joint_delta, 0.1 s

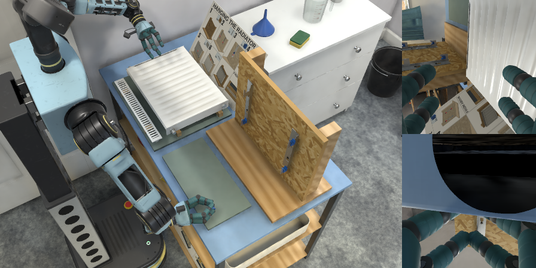R joints 21 50 -110 79 -64 -98 64, 349 -369 59, 97 -24 2, 24 97 0, 11, tips 19 -13 131, 19 14 131, -19 5 130, -19 -6 130. L joints 56 65 -80 65 -26 75 68, 483 304 221, 8 -90 -44, -4 44 -90, 64, tips 19 40 131, 19 -40 131, -19 -40 131, -19 40 131. Torso joints 839. Base. Camera 3 -956 1415, 28 52 -80, 87 -50 -2

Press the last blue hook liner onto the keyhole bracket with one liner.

R490477504461505505516489t500510496i500486494m500488494r500512494 L500500500500500500500501i500500500m500500500r500500500 B500500500
